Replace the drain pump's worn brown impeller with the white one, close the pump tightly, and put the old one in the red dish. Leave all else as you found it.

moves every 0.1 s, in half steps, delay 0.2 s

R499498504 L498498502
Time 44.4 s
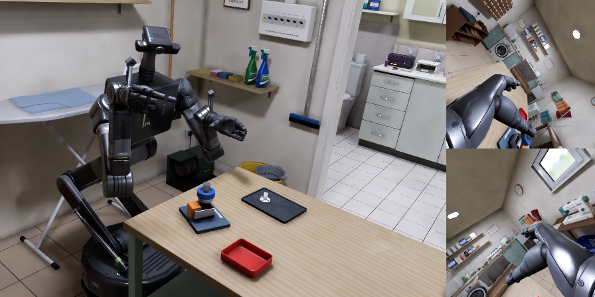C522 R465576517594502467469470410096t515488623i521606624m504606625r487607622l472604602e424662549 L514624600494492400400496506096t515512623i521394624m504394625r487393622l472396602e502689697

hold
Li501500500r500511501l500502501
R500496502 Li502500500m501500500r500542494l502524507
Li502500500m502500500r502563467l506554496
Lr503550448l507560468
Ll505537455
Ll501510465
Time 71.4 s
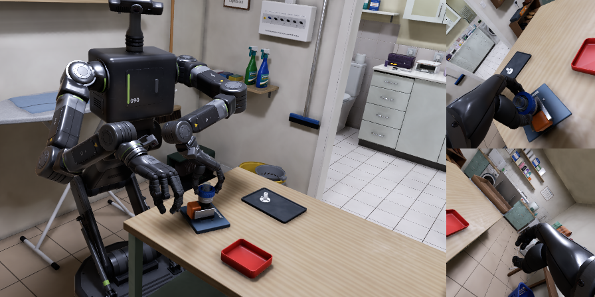C522 R477626460527589463580458457022t515528624i524565625m506565625r490540566l479539560e388634521 L499654537500600499414499449050t518487625i524422625m506422625r490457556l478459551e513593593

hold
Lt497480497m499509498
L497498507t498481497m500508498
Lt499492499i499503499m500504499
Lt500501500i500499500m501500500
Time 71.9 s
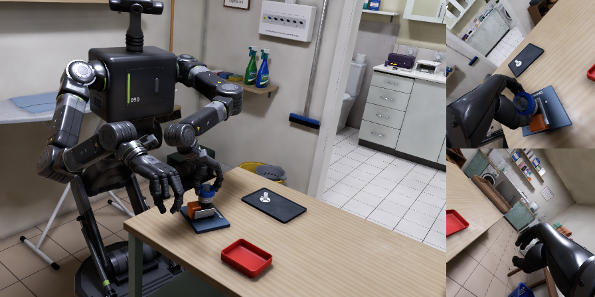C522 R477626460527589463580458457022t515528624i524565625m506565625r490540566l479539560e388634521 L499654537500600499419499441050t517488625i524423625m507422625r490457556l478459551e512593592

L499500506t500501500m500499500
Lt499502500i500499500m500498500
Lt499502500i500498500m500498500
Lt499503500i500496500m500496500
L500494502t498506500i500491500m499492500r500502503l501502502
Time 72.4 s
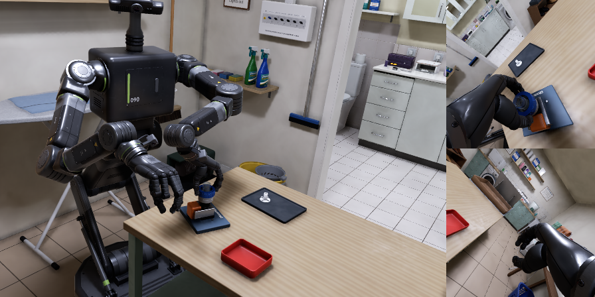C522 R477626460527589463580458457022t515528624i524565625m506565625r490540566l479539560e388634521 L499655538500600500419500441056t517491625i524420625m507419625r490457556l478459551e512594592

L500490502t498504500r500501503l501502505
L500482502500512500500i499495500r500502506l500500504
L500476502500530500500t499500500r500501503l500500503
L501476504500546500500r500500502e523470514
L501482504500556500500t500499500i500501500m500501500r500501504l501501504e526452515
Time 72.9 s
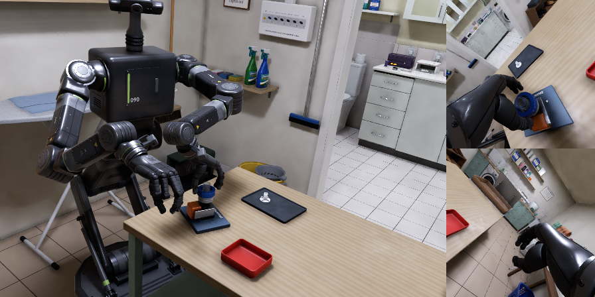C522 R477626460527589463580458457022t515528624i524565625m506565625r490540566l479539560e388634521 L499652538500600500414500449069t515496625i524411625m506412625r490459562l478460556e513592593

L501488504500566500500t500494500i500507500m500507500e526446517
L500494502500572500500t500489500i500512500m500512500e532454526
L500496502500578500500t500489500i500512500m500512500
L501498504500580500500t500490500i500511500m500511500
L501498504500582500500t500491500i500505500m500505500
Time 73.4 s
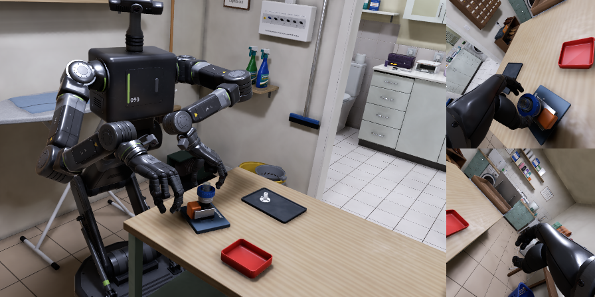C522 R477626460527589463580458457022t515528624i524565625m506565625r490540566l479539560e388634521 L499650538500600500400500503049t515486625i524422625m506423625r490460566l479461560e521581598

L501498504500584500500t500497500i500504500m500504500e544480548
L500498502498584500500t500497500
L498496502498586500500t500498499i500502500
L498496502500582500500t500499500e543486559
L501496504500578500500t500498500i500501500
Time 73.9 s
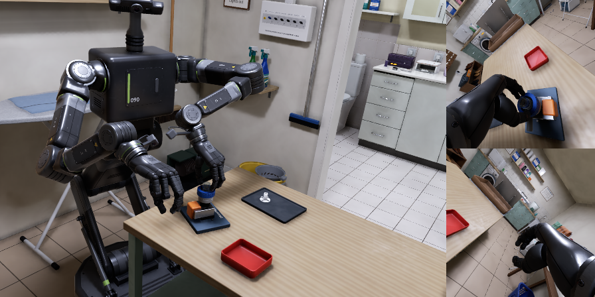C522 R477626460527589463580458457022t515528624i524565625m506565625r490540566l479539560e388634521 L499650538500600500428500569034t515478624i524429625m506429625r490460566l479461560e532577611

L500498502500572500500t500494499i500503499m500503499r500500499l500500499
L500500502500568502500t500499500i500501500m500501500r500500501l501500500
L500498502498560502500t500496500i500504500m500504500r500500501l500500501e517490533
L502498502498550500500l500500501
L500496502498534500500t500496500i500504500m500504500
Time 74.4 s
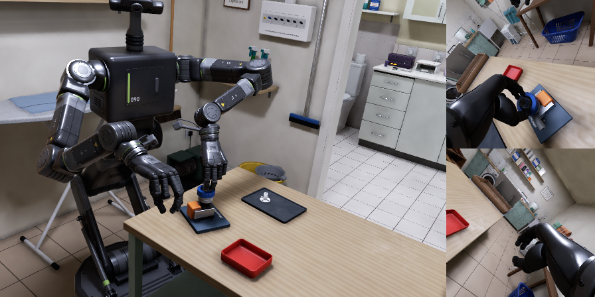C522 R477626460527589463580458457022t515528624i524565625m506565625r490540566l479539560e388634521 L499650538500600500480500598028t515475624i524432625m506432625r490460566l479461560e539575622

L498498502500516500500t500496500i500504500m500504500
Lt500496500i500499500m500504500
Lt500501500i500499500m500504500
L501498504t500498499i500503499m500500499l500500499
Lt500494498i500505499m500502499r500500498l500500498
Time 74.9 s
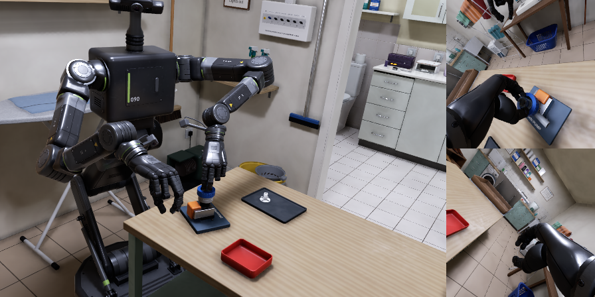C522 R477626460527589463580458457022t515528624i524565625m506565625r490540566l479539560e388634521 L499650538500600500495500600021t515472625i524434625m506436625r490460566l479461560e540574624

Lm500501499r500500497l501500497
L498492502t500493499m500502500r500500497
L498480502i499504499m500503499r500500497l501500497
L500464502r500500497
L503448505t501493498i499505499m500504498r500500497l500500498
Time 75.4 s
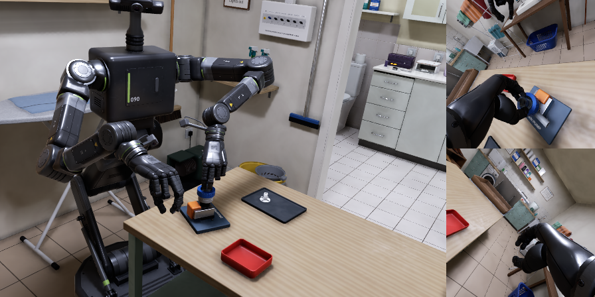C522 R477626460527589463580458457022t515528624i524565625m506565625r490540566l479539560e388634521 L499648538500600500495500600020t515470624i524435625m506436625r490460563l479461557e540573624

L513444512500496500500t501492498m500504499r500500497l500500498
L539458529500490500500r500500497l500499498
L567480548500482500500i499505499l500499498e523488565
L588496564500476500500t502491498r499499498l500499498e526496578
L595506568500474500500e525502585
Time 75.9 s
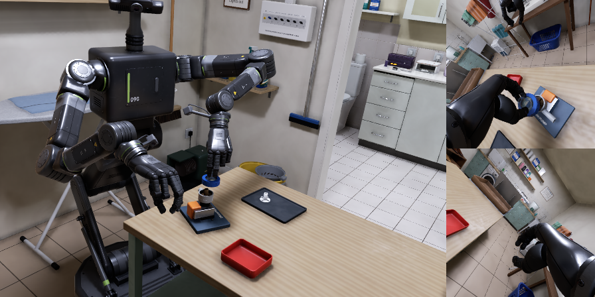C522 R477626460527589463580458457022t515528624i524565625m506565625r490540566l479539560e388634521 L506639542500600500489500599019t515470624i524436625m506437625r491460559l479460553e542567632

L595520566500474500500l500499499e522516579
L581544557500478500500i499506498m500504498r500499499l500499499e519532565
L553576538500484500500e515546532
L524600520r500498499e509558502
L507610507t501490498e505562485
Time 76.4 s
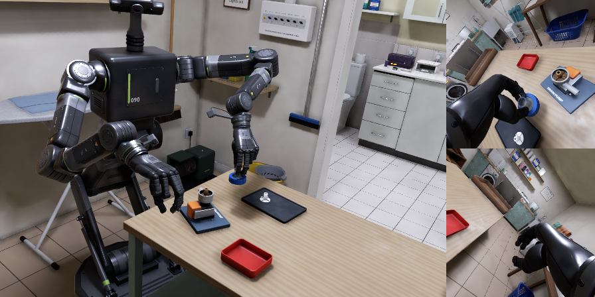C522 R477626460527589463580458457022t515528624i524565625m506565625r490540566l479539560e388634521 L527647557500600499470501595019t516470624i524436625m506437625r490459557l478459551e548573650

L500602500t501490497
L498578500500500500500t501489497
L498556502t501488497m500504499
L498534502t501489497
L498522502t501493498i499504499m500503499
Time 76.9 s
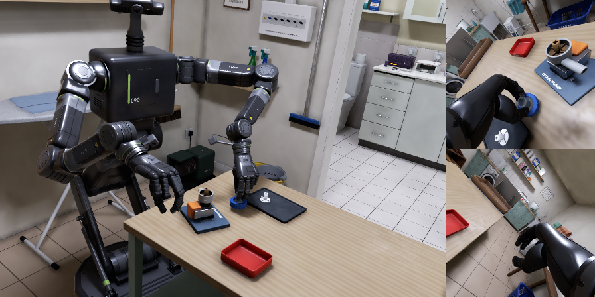C522 R477626460527589463580458457022t515528624i524565625m506565625r490540566l479539560e388635521 L528670557500600500469500595019t516470624i524436625m506437625r490458556l478459551e548586646

L498512500t500499500i500501500m500501500
Lt500501500i500499500m500499500
Lt500501500i500499500
L500496502t500502500i500498500m500498500
Lt500502500i500497500m500497500
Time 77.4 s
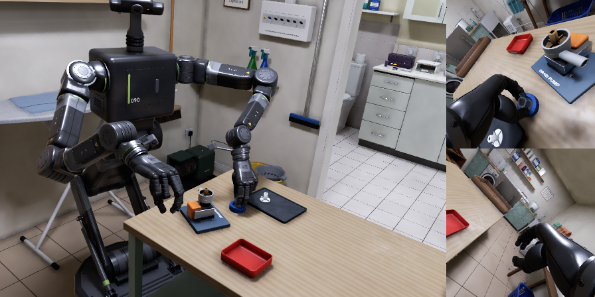C522 R477626460527589463580458457022t515528624i524565625m506565625r490540566l479539560e388635521 L528673557500600500469500595022t515472624i524435625m506436625r490458556l478459551e548589646

Lt500507500i500493500m500493500r500501502l500501501
Lm500493500r500503503l501503503
Lr500501506l501502505
Lr500501504
Lm500499500
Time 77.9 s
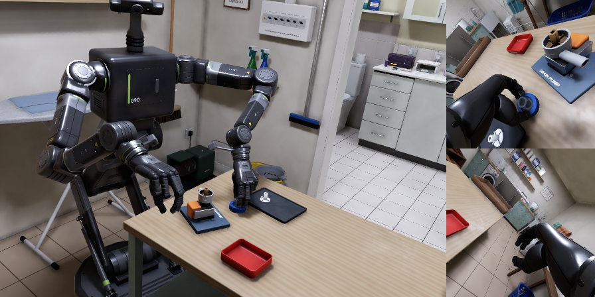C522 R477626460527589463580458457022t515528624i524565625m506565625r490540566l479539560e388635521 L528673557500600500469500595036t515479624i524427626m506428625r490460560l479461554e548589646

Lr500500502l500500502
L498498500r500500502
Lr500500502l500500502
Lr500500502
Lr500500502l500500502
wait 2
L498490502
L498480502t500499500i500502500m500501500
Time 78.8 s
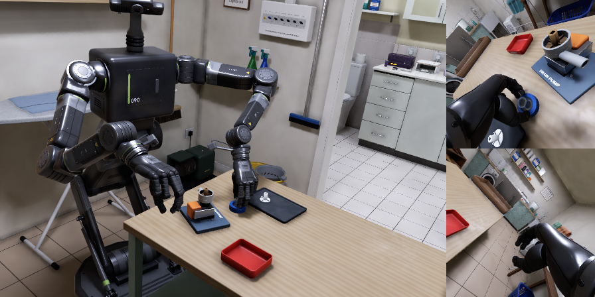C522 R477626460527589463580458457022t515528624i524565625m506565625r490540566l479539560e388635521 L528673557500600500469500595037t515479624i524427626m506427625r490460566l478461560e548589646

L505466505500498500500t500495500i500505500m500505500e502474508
L512456510500494500500i500506500e503466516
R500498510500500502500 L533464524500486500500t500495500m500505500
R504502522503498504500 L558484543500478500500t500496499m500502499
R513504544505494505500 L579498555500472500500t499500500m500501500
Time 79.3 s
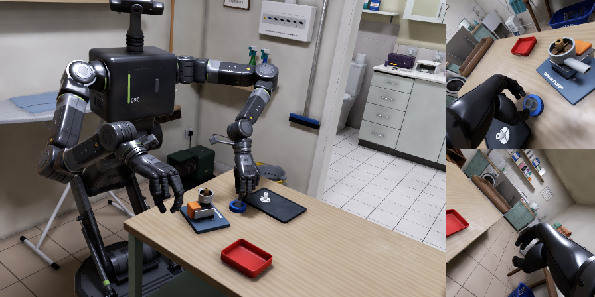C522 R477626460527589463580458457022t515528624i524565625m506565625r490540566l479539560e388635521 L530666559500600500465500594027t515474624i524433626m506432625r490460566l478461560e548584649

R520508569508492509500 L588502562500470500500t500499500i500502500m500501500e503502565
R526514589510490510500 L583502559500470500500t500495499i499504499m500503500r500500499l501500499e501496553
R528514598513488512500 L574502552500472500500t500499500i500499500m500501500r500500501l501500500
R529520604513486514500 L550510537500480500500i500498500r500500501
R529516602513486514500 L526516517
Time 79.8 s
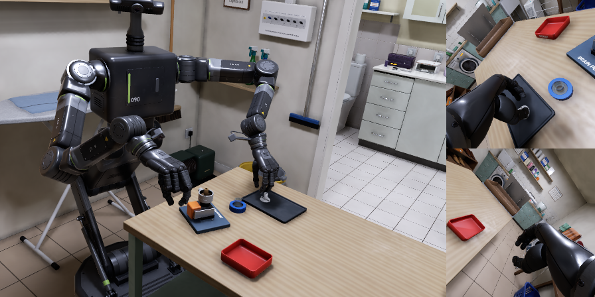C522 R482630478522593472586467460022t515528624i524565625m506565625r490540566l479539560e391637523 L550666573499600499443500582020t515470624i523436625m506435625r490460565l479461559e549584663

R529518604513486514500 L507514505502498498500
R529516604513486514500 Lt500501500
R529516604513486514500 L496498501
R529516604515488513500 L496498501
R530518606515488513500
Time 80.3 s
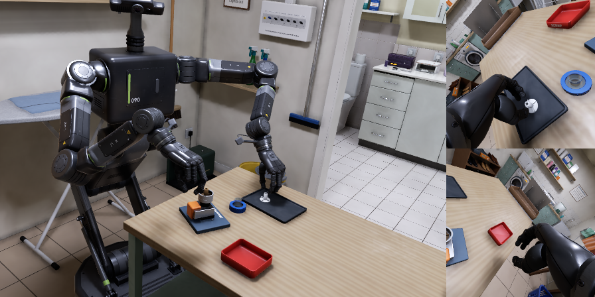C522 R489635504514598484593482468022t515528624i524565625m506565625r490540566l479539560e399639526 L554669575500600500440500580024t515472624i524433625m506434625r490460566l479461560e549585665

R529518604513486514500
R529518602513486512500
R529518600513488512500e540496518
R523526581510490510500e527496511
R514536558508492509500e512504510
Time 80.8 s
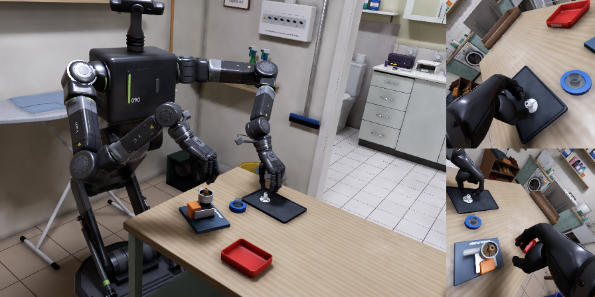C522 R497640530504600496597495477022t515528624i524565625m506565625r490540566l479539560e410640532 L554669575500600500440500580024t515473624i524433625m506434625r490460566l479461560e549585665

R506540531
R501534514
R498522502
hold
hold
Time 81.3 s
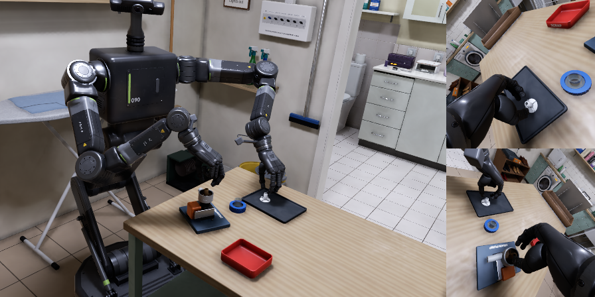C522 R499648538500600499598500480022t515528624i524565625m506565625r490540566l479539560e411642534 L554669575500600500440500580024t515473624i524433625m506434625r490460566l479461560e549585665

hold
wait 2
R495498497
hold
L496498499
hold
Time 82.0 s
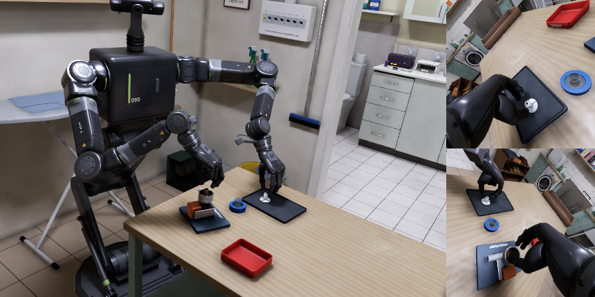C522 R499648538500600499598500480022t515528624i524565625m506565625r490540566l479539560e410643534 L554669575500600500440500580024t515473624i524433625m506434625r490460566l479461560e549585665

hold
L498496500
R496500499 L498498500
R493508497 L498504498
R493518495 L497512496
R495524497 L497518496
R496526499t500504500i500496500m500496500 L498518498t500497500i500504500m500503500
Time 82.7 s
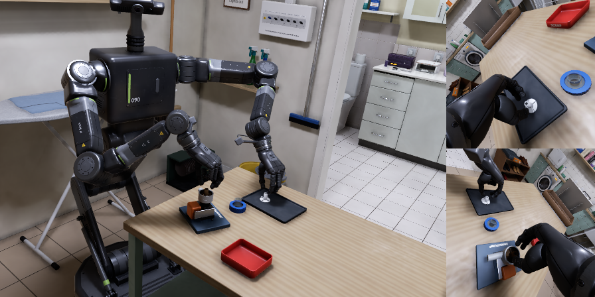C522 R499650537500600499598500480022t515528624i524565625m506565625r490540566l479539560e409643534 L554670575500600500440500580024t515473624i524433625m506434625r490460566l479461560e549586664

R498518500t500505500i500495500m500495500 L498514500t500496500i500505500m500504500
R496512501t500505500i500495500m500495500 L498508500t500496500i500505500m500505500
Rt500504500i500494500m500495500 L498504500t500496500i500505500m500505500
Rt500504500i500494500m500495500 Lt500496500i500505500m500505500
Rt500504500i500494500m500495500 Lt500496500i500505500m500505500
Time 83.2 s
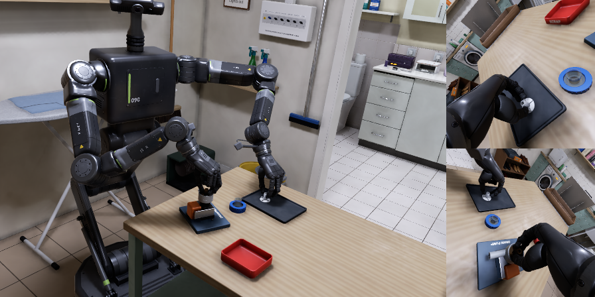C522 R498655537500600500598500480012t515533624i524560626m506560625r490540566l479539560e407645535 L554674574500600500440500580015t515469624i524439625m506439625r490460566l479461560e549588663

Rt500501499i500498499m500499499 Lt500496500i500505500m500505500
R498498500t501509497i499495498m500495497r500500498l500500499 Lt500501500i500501500m500505500
Rt502517493i498492496m500492495r500500497l500500497 Lt500496499i499502499m500501499r500500499
R498494500t502521492i497490496m499490495 Lt501491497i499503498m499502498r500500498l500500498
R498492500r500500497l501500497 L498496500t501489497i499504499r500500497
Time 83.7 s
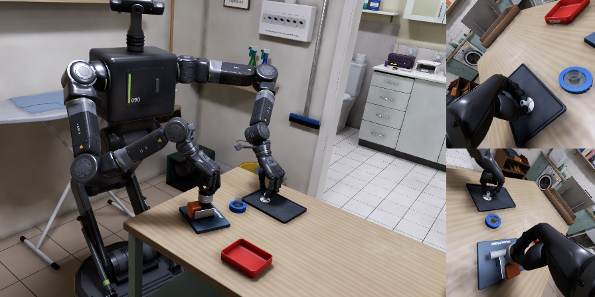C522 R498655537500600499598500480006t515535624i524556625m506557625r490540565l479539559e407645535 L554674574500600500440500580008t515467625i524443626m507445626r490460566l479461560e549588663

R498486500r500500497 L498492500t501492498r500500497l501500497
R498482498r500500497l500500498 L498488500m500504499r500500497
R498478498t502519493i498490496r500500497l500500498 L496486501i499506498m500504498r500500497l501499497
R498476500 L496484501t500492498r500500497
R498474500i498489496r500501497l500501498 L496480501r500500497l500500498
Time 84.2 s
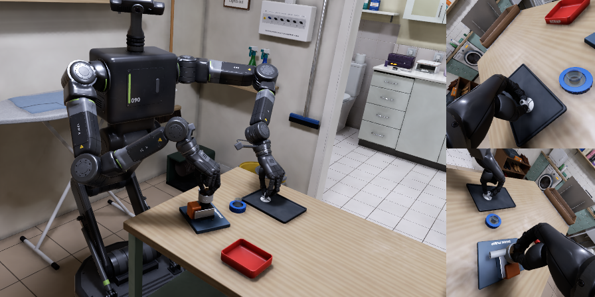C522 R498654537500600500598500480004t515537624i523556625m505556625r491540561l479539555e408645535 L554673574500600500440500580006t515465624i524443626m506444625r490460562l479461556e549587663

R498468500 L498478500r500500497l500500498
R498468500 L498478500t501491497l500500498
R496476501r499501498l500501498 L498478500r500499498l500499498
R496488501 L498482500
R498490500 L498484500t501491497l500499499e500486498
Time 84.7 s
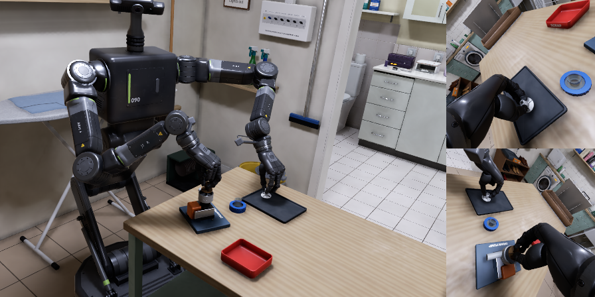C522 R499648537500600499598500480004t515537624i523556626m505556625r491541558l479540553e410642533 L554669574500600500440500580006t515465624i524444626m506444625r491460558l479460553e549585665

R498496500t501518493r500502499l500501500 Lt501490497r499499499l500499499e500490498
Lm500504498
Li499506498r499499499
Lr500498499
hold
